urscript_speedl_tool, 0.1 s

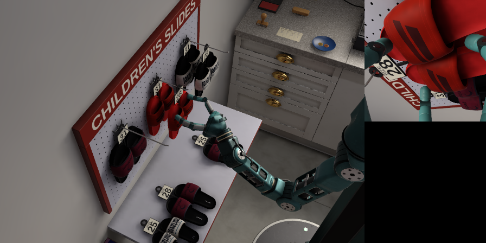R -5 1081 889, -90 -19 39, -43 54 -72, 102, tips 0 -56 152, 57 33 152, -49 28 153. Camera 1444, -1 79 62, 100 1 0

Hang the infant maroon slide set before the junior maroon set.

speedl(in_tool([-0.008, -0.003, -0.044, 0.00, 0.00, 0.00]), a=5)
rq_move(79)
set_thumb([0.000, 0.000, 0.000])
set_index([0.000, 0.000, 0.000])
set_middle([0.000, 0.000, 0.000])
